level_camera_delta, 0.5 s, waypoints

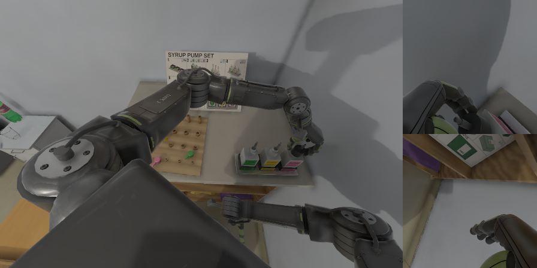R 193 731 52, 23 75 -62, 59 40 70, 96, tips 15 -12 123, 21 106 124, 4 106 125, -13 107 122, -28 104 102. L 364 481 285, 0 100 -1, -96 0 28, 42, tips 15 -18 124, 24 -75 125, 6 -76 126, -10 -40 59, -21 -39 54. Base. Head 37 53. Camera 1417, 0 80 60, 100 0 0

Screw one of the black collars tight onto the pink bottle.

R500500500t500500500i500500500r500500500 L500500499499408501501t500500500i499500500m500501500r500500505l500501504 B500500500
